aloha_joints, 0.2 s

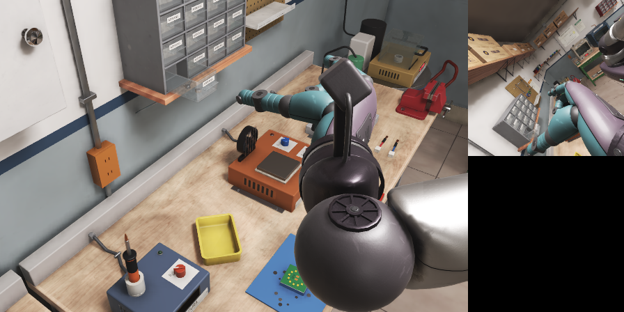R joints -93 65 -67 63 151 -106 -1, 436 324 677, 84 -53 -12, -52 -85 10, 71, tips 15 -12 123, 15 105 124, 6 43 76, -10 40 69, -21 39 61. Torso joints 928. Camera 312 734 901, 33 -71 -62, -90 -44 2
[-1.627, 1.129, -1.169, 1.108, 2.639, -1.847, -0.015, 0.74, 0.015, -0.012, 0.123, 0.015, 0.105, 0.124, 0.006, 0.043, 0.076, -0.010, 0.040, 0.069, -0.021, 0.039, 0.061, 0.928]

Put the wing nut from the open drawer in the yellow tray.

[-1.629, 1.117, -1.160, 1.157, 2.624, -1.797, -0.031, 0.53, 0.015, 0.003, 0.124, 0.015, 0.092, 0.125, 0.006, 0.043, 0.074, -0.010, 0.040, 0.066, -0.021, 0.039, 0.059, 0.928]
